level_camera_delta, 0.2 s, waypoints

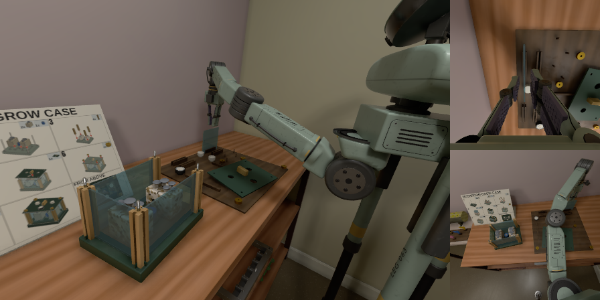R -38 231 1027, 0 100 0, 84 0 -55, 20. Base. Camera 395, 4 34 94, 99 -11 0

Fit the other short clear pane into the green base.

R499501500501500500500 B500500500
